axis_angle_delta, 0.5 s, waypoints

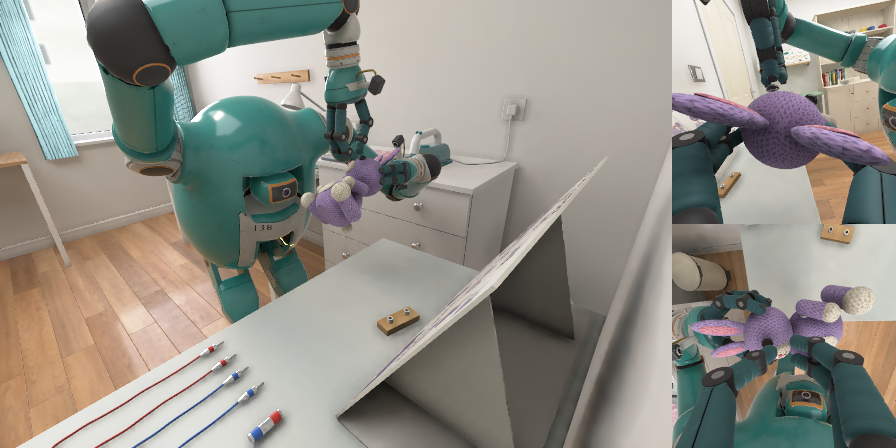R 374 66 259, -3 15 -99, 13 -98 -15, 13, tips 0 -16 145, 12 14 146, -12 15 146. L 365 108 194, 10 -99 12, -97 -12 -23, 81, tips 0 49 145, 12 -49 147, -12 -48 146. Base. Camera 855 -341 380, -74 54 -40, 61 79 -5

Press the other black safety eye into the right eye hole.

right position: 0.1 0.4 -0.2; rotation: -0.56 -0.83 0.03 0.8; gripper: 1.4; thumb: 0.0 0.0 0.0; index: 0.0 0.0 0.0; middle: 0.0 0.1 0.0
left position: 0.0 0.1 0.0; rotation: -0.99 -0.13 -0.02 0.2; gripper: 6.6; thumb: 0.0 -2.7 -0.3; index: 0.0 2.3 -0.2; middle: 0.0 2.2 -0.2
base: -0.1 0.0 0.0
